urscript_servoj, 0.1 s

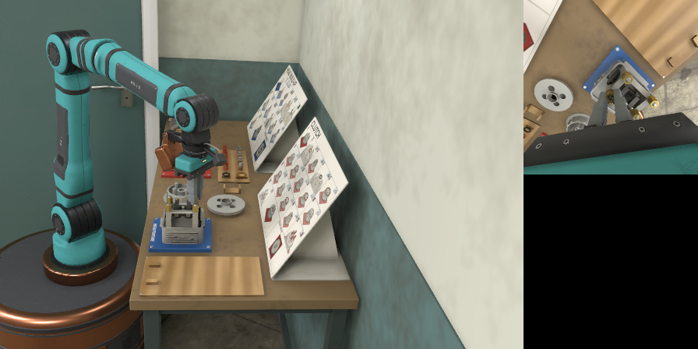R joints 55 1 97 0 82 168, 411 -502 117, 0 0 -100, -68 -74 0, 13. Camera 265 -1710 776, 23 87 -44, 97 -22 7
servoj([0.9595, 0.0254, 1.6899, -0.0046, 1.4243, 2.9244])
rq_move(225)

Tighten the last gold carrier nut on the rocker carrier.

servoj([0.9596, 0.0268, 1.6891, -0.0044, 1.4254, 2.9266])
rq_move(255)
